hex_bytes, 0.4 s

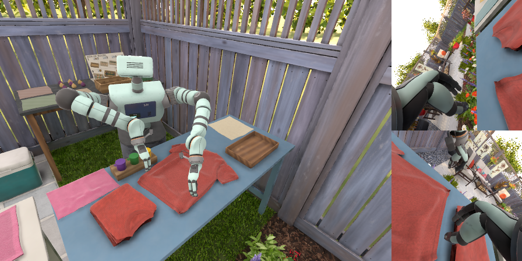R -209 651 698, 0 100 0, 48 0 -88, 27, tips 13 20 105, 18 59 105, 4 59 106. L 26 651 556, 18 95 -25, 18 21 96, 27, tips 13 -19 104, 18 -59 105, 3 -59 105. Base. Camera 775, 2 53 85, 100 -4 0

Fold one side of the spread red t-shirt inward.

7FA803801800800800A9D8008008008008008008008008008067FB802800800800AA980080080080080080080080080093E4FAAD4
